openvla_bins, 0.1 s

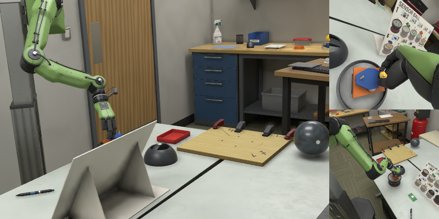R -230 103 1871, 5 97 25, 37 21 -90, 17, tips 16 29 125, 23 61 125, 6 63 125, -10 41 59. Base. Camera 1446, -5 -97 -25

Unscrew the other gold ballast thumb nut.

128 128 128 124 89 118 6 128 128 128 128 128 128 128 128 128 128 128 128 128 128 128
